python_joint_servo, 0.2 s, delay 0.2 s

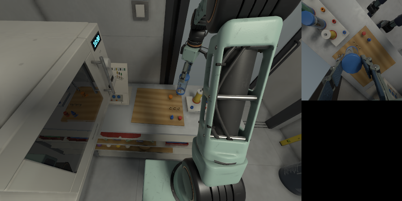R joints -9 26 -16 94 8 61 -71, 535 -26 293, 0 0 -100, -88 48 0, 56. Torso joints 392. Base. Camera -5 139 760, 61 3 -79, 5 -100 0
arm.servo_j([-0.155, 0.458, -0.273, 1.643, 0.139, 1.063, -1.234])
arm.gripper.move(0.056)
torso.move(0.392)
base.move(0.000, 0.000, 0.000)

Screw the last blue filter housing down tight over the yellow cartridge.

arm.servo_j([0.087, 0.498, -0.159, 1.474, 0.085, 1.176, -2.174])
arm.gripper.move(0.052)
